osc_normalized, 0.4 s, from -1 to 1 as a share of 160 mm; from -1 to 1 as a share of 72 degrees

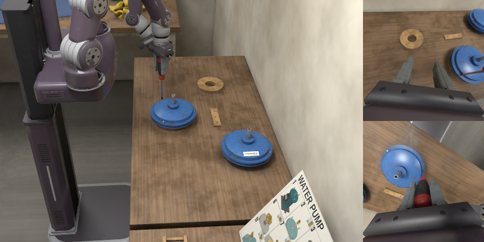R 324 79 200, -1 0 -100, -61 79 0, 31. L 368 251 169, 68 -25 -69, -34 -94 0, 48. Base. Camera 261 -1403 1080, 8 79 -61, 100 -9 2

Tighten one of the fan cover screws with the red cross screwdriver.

[0.020, -0.013, 0.002, 0.005, 0.010, 0.708, 0.97, 0.000, 0.000, 0.000, 0.000, 0.000, 0.000, -0.03, 0.000, 0.000, 0.000]
